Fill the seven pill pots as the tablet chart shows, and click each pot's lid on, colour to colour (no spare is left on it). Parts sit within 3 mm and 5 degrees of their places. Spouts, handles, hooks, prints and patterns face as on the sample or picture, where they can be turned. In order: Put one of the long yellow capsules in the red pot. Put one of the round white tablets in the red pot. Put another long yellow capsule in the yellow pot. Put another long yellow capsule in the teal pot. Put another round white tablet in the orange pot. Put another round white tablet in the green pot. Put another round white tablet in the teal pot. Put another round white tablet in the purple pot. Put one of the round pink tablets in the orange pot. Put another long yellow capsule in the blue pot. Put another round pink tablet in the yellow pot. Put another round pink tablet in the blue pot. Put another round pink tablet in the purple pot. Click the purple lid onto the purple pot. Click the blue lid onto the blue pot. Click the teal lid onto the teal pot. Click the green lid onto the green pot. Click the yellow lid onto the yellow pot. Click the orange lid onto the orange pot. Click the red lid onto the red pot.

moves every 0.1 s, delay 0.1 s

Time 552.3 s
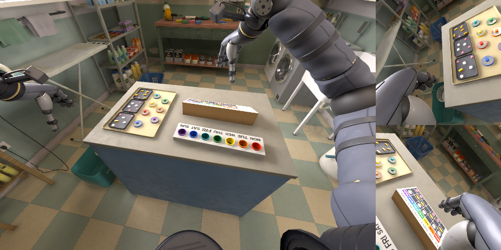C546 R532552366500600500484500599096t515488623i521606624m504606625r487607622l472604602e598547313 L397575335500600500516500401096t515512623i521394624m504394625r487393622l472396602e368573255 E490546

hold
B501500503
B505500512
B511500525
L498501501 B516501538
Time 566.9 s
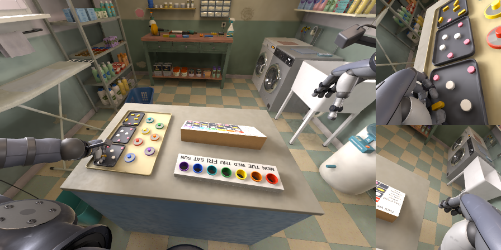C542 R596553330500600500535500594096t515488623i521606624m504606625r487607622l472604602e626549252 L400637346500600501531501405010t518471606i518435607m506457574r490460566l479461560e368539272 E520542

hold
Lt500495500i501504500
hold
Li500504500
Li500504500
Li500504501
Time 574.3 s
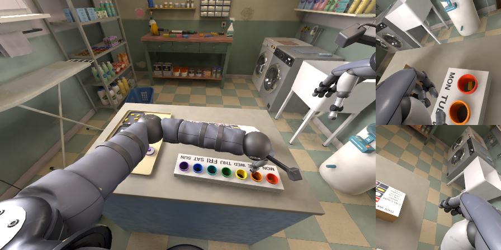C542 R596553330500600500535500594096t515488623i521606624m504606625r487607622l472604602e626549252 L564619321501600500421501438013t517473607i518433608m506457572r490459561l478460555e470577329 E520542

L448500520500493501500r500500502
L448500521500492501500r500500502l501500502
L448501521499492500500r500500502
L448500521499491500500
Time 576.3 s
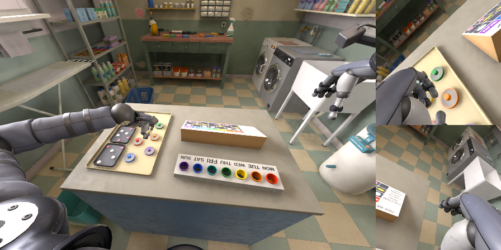C542 R596553330500600500535500594096t515488623i521606624m504606625r487607622l472604602e626549252 L451619367500600500481500402013t517473606i518433608m506456574r490460566l478461559e380563299 E520542

L448500521500491500500
L448500521500492500500
L450503520500493500500
L455512517500493501500
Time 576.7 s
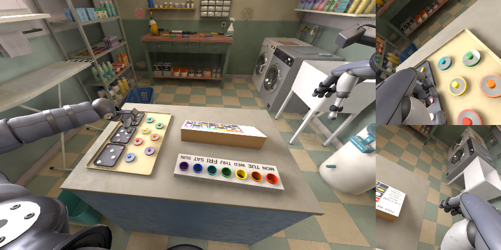C542 R596553330500600500535500594096t515488623i521606624m504606625r487607622l472604602e626549252 L428620377501600500493500400013t517473606i518433608m506456574r490460566l478461559e375559292 E520542

L463521514500494501500
L479526509500496500500
L493525503
L500515500
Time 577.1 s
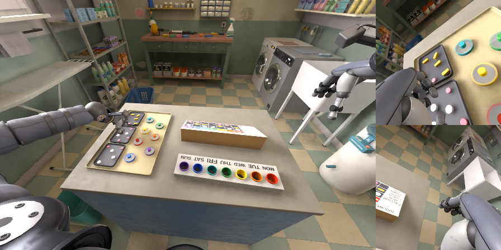C542 R596553330500600500535500594096t515488623i521606624m504606625r487607622l472604602e626549252 L416629382501600499500499400013t517473606i518433608m506456574r490460566l478461559e375559291 E520542

hold
L501500499
hold
L500501500
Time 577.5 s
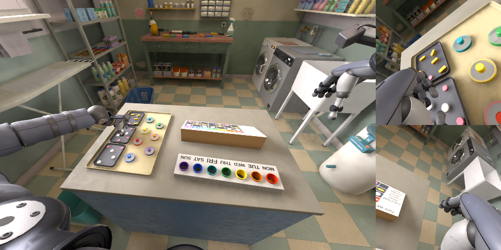C542 R596553330500600500535500594096t515488623i521606624m504606625r487607622l472604602e626549252 L416631382500600500501500400013t517473606i518433608m506456574r490460566l478461559e375560291 E520542

L500508500
L501515499
L501515499
L500511500
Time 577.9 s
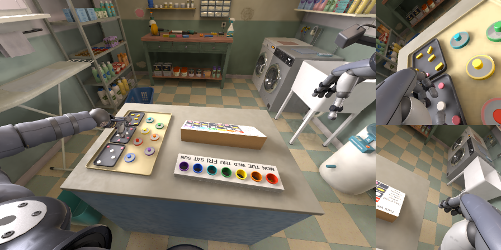C542 R596553330500600500535500594096t515488623i521606624m504606625r487607622l472604602e626549252 L416635381500600500500500400013t517473606i518433608m506456574r490460566l478461559e375561292 E520542

hold
L500502499
L500501499
hold
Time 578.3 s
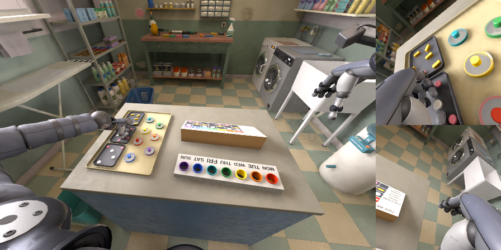C542 R596553330500600500535500594096t515488623i521606624m504606625r487607622l472604602e626549252 L416637382500600500501500400013t517473606i518433607m506456574r490460566l478461559e376562293 E520542

Li499499501
L500502500
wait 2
L499503500t500495500i500504501
hold
Li500504501
Li500505500
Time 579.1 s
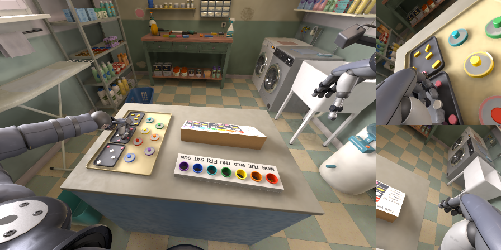C542 R596553330500600500535500594096t515488623i521606624m504606625r487607622l472604602e626549252 L416637382501600500501500400008t517469606i518436607m506456574r490460566l478461559e375562293 E520542

Lt500499500
Lt500499500i500504501
Lt500501500i500500501
Lt500500499i500502499m500500499
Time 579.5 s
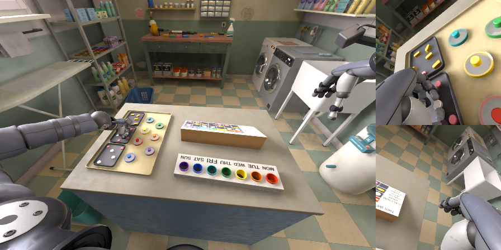C542 R596553330500600500535500594096t515488623i521606624m504606625r487607622l472604602e626549252 L416637382501600500501500400005t517468606i518440608m506456574r490460566l478461559e375562293 E520542

L500503499t501497498i501503498m500500497r500500497l501500497
hold
Lt501496499i501504500m500500497r500500497l501499497
Li500504500m500500497r500500497l501499497
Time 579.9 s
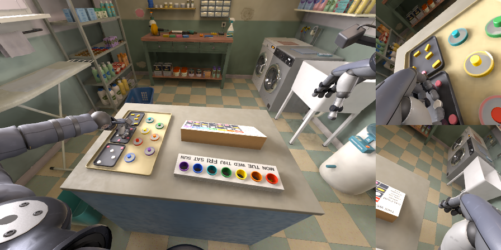C542 R596553330500600500535500594096t515488623i521606624m504606625r487607622l472604602e626549252 L416638382500600500501500400004t518467605i519440606m506456571r490460563l479461557e376562293 E520542

Lt500497499m500500497
Lt500496499i500505499m500500497r500500497l500500498
Lm500500497r500499497l500500498
L500501500
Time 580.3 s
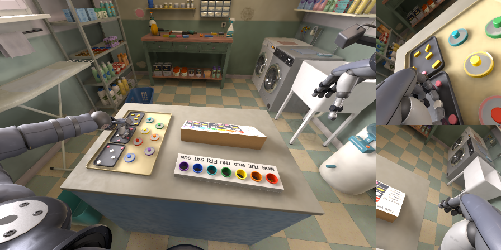C542 R596553330500600500535500594096t515488623i521606624m504606625r487607622l472604602e626549252 L416637382500600500501500400004t518467606i518440607m506456568r490460560l479460554e375562293 E520542

L500498500m500500497r500499497l500499498
L500494500
L500490500
L500484499i501505497m500499498r500499499l500499499
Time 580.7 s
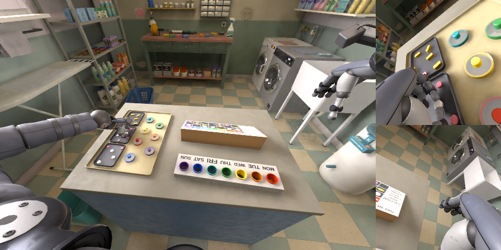C542 R596553330500600500535500594096t515488623i521606624m504606625r487607622l472604602e626549252 L416636381500600500501500400004t518467606i518441608m506456564r490459557l478459552e375561292 E520542

L500477499
L503468499
L509460498r499499499
L520462493500501500500
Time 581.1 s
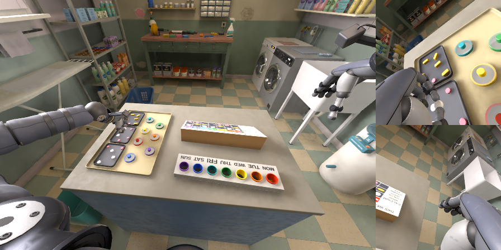C542 R596553330500600500535500594096t515488623i521606624m504606625r487607622l472604602e626549252 L417624381500600500501500400004t518467606i518441608m506455563r490458556l478459551e374559290 E520542

L535473487500504500500
L546486484500505500500
L550495483500506500500e508504515
L551500483500507500500e510504518
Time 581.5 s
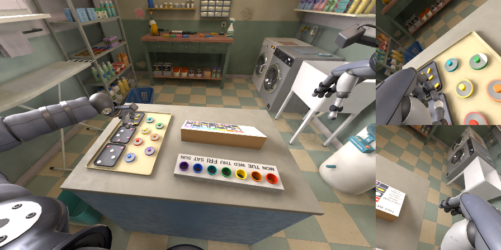C542 R596553330500600500535500594096t515488623i521606624m504606625r487607622l472604602e626549252 L432614375500600500495500400004t518467606i518441608m506455563r490457556l478459551e375559292 E520542

L551500483500507500500
L551500482500507500500
L551500482500508500500
L551500482499508500500
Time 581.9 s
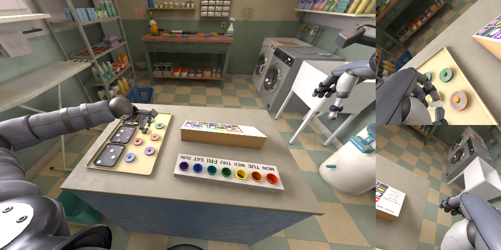C542 R596553330500600500535500594096t515488623i521606624m504606625r487607622l472604602e626549252 L455614368500600501484501401004t518467606i518441608m506455563r490457556l478459551e380561300 E520542

L551500482499508500500
L550500482500509499500e525509525
L550500482500509499500e529507526
L550500482500509500500
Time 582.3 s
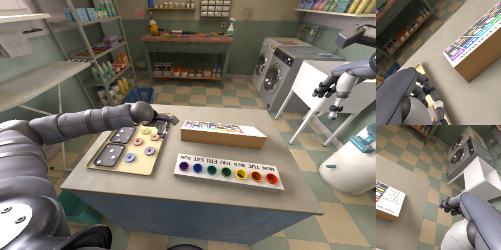C542 R596553330500600500535500594096t515488623i521606624m504606625r487607622l472604602e626549252 L476614360500600500472500404004t518467606i518441608m506455563r490457556l478459551e390566311 E520542

L551500482500509500500
L551500482500509500500
L551500483500509500500
L550500482500510500500
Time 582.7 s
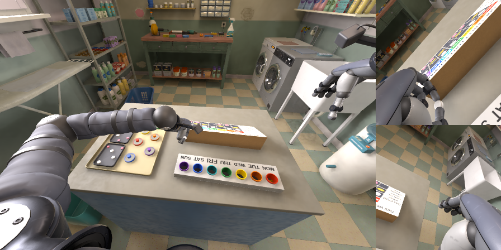C542 R596553330500600500535500594096t515488623i521606624m504606625r487607622l472604602e626549252 L499614352500600500459500409004t518467606i518441608m506455563r490457556l478459551e405571322 E520542

L550500482500510500500e543505518
L551500482500509499500e544503516
L551499482500509499500
L550500482500509500500
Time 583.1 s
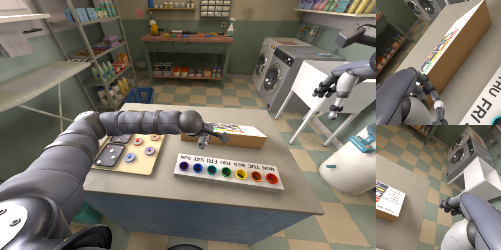C542 R596553330500600500535500594096t515488623i521606624m504606625r487607622l472604602e626549252 L521614344500600500447500415004t518467606i518441608m506455563r490457556l478459551e424573330 E520542

L550500483500509500500
L550499482500509500500e547502504
L550499481501509500500e547498502
L550500481501508499500e546498499
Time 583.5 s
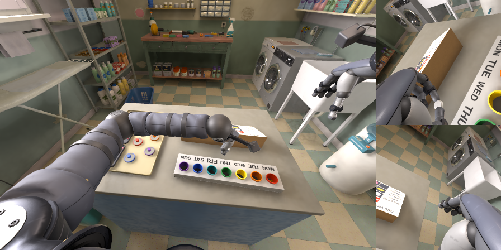C542 R596553330500600500535500594096t515488623i521606624m504606625r487607622l472604602e626549252 L543614336499600500436499424004t518467606i518441608m506455563r490457556l478459551e445575333 E520542

L550500481500508499500
L549500479500508499500
L548500477500507499500
L545501473500507500500
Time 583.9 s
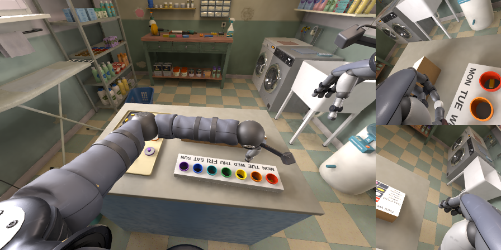C542 R596554330500600500535500594096t515488623i521606624m504606625r487607622l472604602e626549252 L567615326500600500426500433004t518467606i518441608m506455563r490457556l478459551e470575329 E520542

L539503467500507500500e539498487
L528512469500506499500
L515526479500505499500
L506531490500504499500
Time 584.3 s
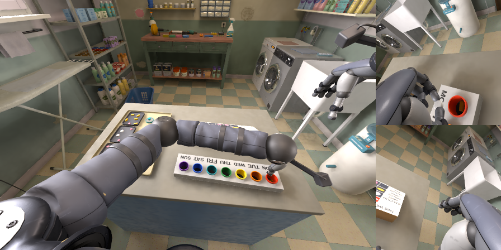C542 R596553330500600500535500594096t515488623i521606624m504606625r487607622l472604602e626549252 L579618314500600500421500439004t518467606i518441608m506455563r490457556l478459551e481575325 E520542

L501526496
L499517500
L499507500500500500500
L500501500
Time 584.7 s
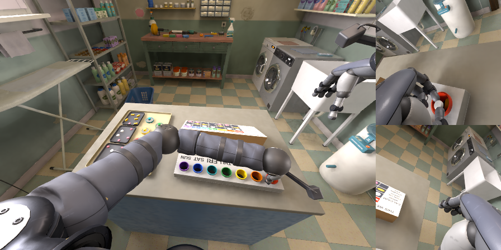C542 R596553330500600500535500594096t515488623i521606624m504606625r487607622l472604602e626549252 L580628313500600500419500441004t518467606i518441608m506455563r490457556l478459551e482581323 E520542

hold
hold
Lt500498499i501503498
L500498500t501500500i500501500
Lt500502500i500498500
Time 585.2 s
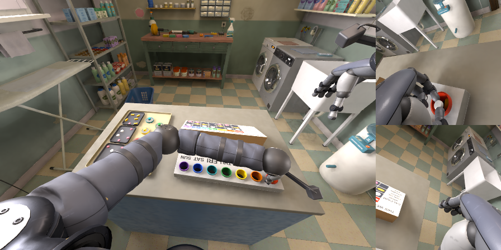C542 R596553330500600500535500594096t515488623i521606624m504606625r487607622l472604602e626549252 L580628313500600500419500441004t518467607i518441608m506455563r490457556l478459551e482582323 E520542

L499496500t500504501i499497500
L499486500t499504500i499496499
L498475501i500496500m500500501r500500501
L492466505t500501499i500497500m500501505r500503503l501502503e495479509
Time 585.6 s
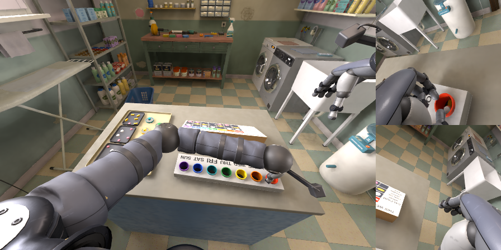C542 R596553330500600500535500594096t515488623i521606624m504606625r487607622l472604602e626549252 L580624313500600500419500441010t518471607i518437608m506455563r490457556l478459551e482580323 E520542

L483463511m500502507r500502506l501502506
L471473520500497500500m500502508l500501504
L460487527500493500500m500500506r500500503l500500502
L455496530500491500500m500499504r500500502l500500502
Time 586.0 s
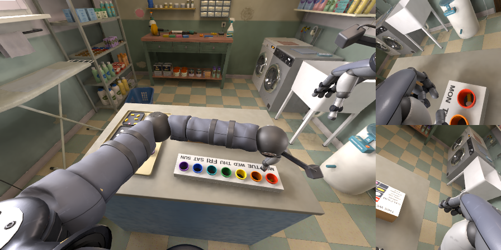C542 R596553330500600500535500594096t515488623i521606624m504606625r487607622l472604602e626549252 L570611319500600500421501439010t518472606i518435608m506457571r490460562l478460556e476573328 E520542

L455499529499490500500m500499503r500500502
L456500529499489501500e460499507
L456500530500488501500r500500502l501500502e461497505
L456500530500488501500r500500502e459497503
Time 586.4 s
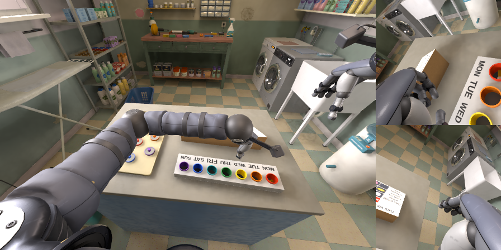C542 R596553330500600500535500594096t515488623i521606624m504606625r487607622l472604602e626549252 L551611332500600500431500427011t518472606i518435608m506456574r490460563l478461558e458574332 E520542

L455500530500488500500r500500502e460499500
L455500530500487500500l500500501e462499498
L456500529500486500500e463497497
L456500529500486501500e465497495
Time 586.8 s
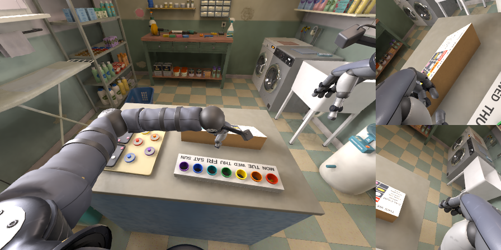C542 R596553330500600500535500594096t515488623i521606624m504606625r487607622l472604602e626549252 L532611345501600500447500415011t518472606i518435608m506456574r490460566l478461559e440573333 E520542

L456500530500486501500e466496494
L455500530500486500500
L455500530500485500500
L456500530500485500500
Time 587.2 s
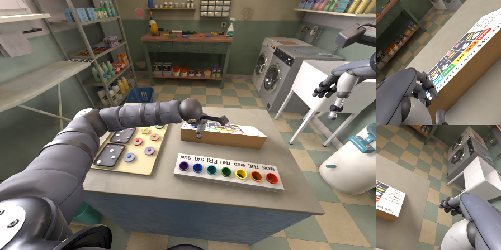C542 R596553330500600500535500594096t515488623i521606624m504606625r487607622l472604602e626549252 L512610359501600500466500406011t518472606i518435608m506456574r490460566l478461560e425571330 E520542

L456500529500485501500
L456500530500485501500e476493491
L456500530500485500500
L455500530501484500500
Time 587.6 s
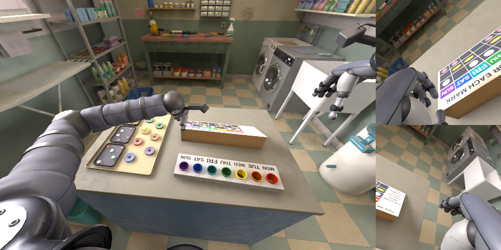C542 R596553330500600500535500594096t515488623i521606624m504606625r487607622l472604602e626549252 L493611372500600500488500401011t518472606i518435608m506456574r490460566l478461560e413570326 E520542

L455500529501484500500
L456500530500485500500
L456500530500485501500
L456500529500485501500e489494494
